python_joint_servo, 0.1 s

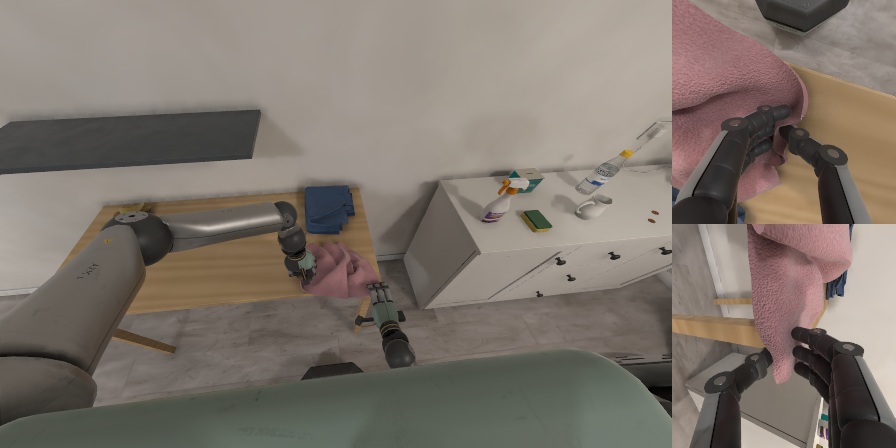R joints 6 38 -90 97 71 -25 35, 409 -178 -1, 91 3 -41, 41 1 91, 18, tips 0 -18 145, 23 17 147, 0 17 147, -23 18 146. L joints 69 19 -102 82 -67 -16 73, 491 71 19, 0 -2 -100, -20 98 -2, 3, tips 0 3 144, 23 -2 145, 0 -17 146, -23 -20 144. Torso joints 827. Base. Head -6 52. Camera 127 -9 767, 61 -6 -79, -10 -99 0
right.servo_j([0.103, 0.669, -1.563, 1.690, 1.244, -0.429, 0.615])
right.gripper.move(0.018)
right.move_thumb(0.000, -0.018, 0.145)
right.move_index(0.023, 0.017, 0.147)
right.move_middle(0.000, 0.017, 0.147)
right.move_ring(-0.023, 0.018, 0.146)
left.servo_j([1.205, 0.329, -1.780, 1.425, -1.170, -0.287, 1.273])
left.gripper.move(0.003)
left.move_thumb(0.000, 0.003, 0.144)
left.move_index(0.023, -0.002, 0.145)
left.move_middle(0.000, -0.017, 0.146)
left.move_ring(-0.023, -0.020, 0.144)
torso.move(0.827)
base.move(0.000, 0.000, 0.000)
head.move(-0.105, 0.908)

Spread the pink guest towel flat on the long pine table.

right.servo_j([0.100, 0.672, -1.564, 1.697, 1.248, -0.429, 0.608])
right.gripper.move(0.009)
right.move_thumb(0.000, -0.013, 0.145)
right.move_index(0.023, 0.010, 0.146)
right.move_middle(0.000, 0.012, 0.147)
right.move_ring(-0.023, 0.014, 0.146)
left.servo_j([1.200, 0.323, -1.786, 1.409, -1.170, -0.285, 1.268])
left.gripper.move(0.000)
left.move_thumb(0.000, -0.020, 0.129)
left.move_index(0.023, 0.009, 0.140)
left.move_middle(0.000, -0.001, 0.141)
left.move_ring(-0.023, -0.015, 0.143)
head.move(-0.103, 0.906)
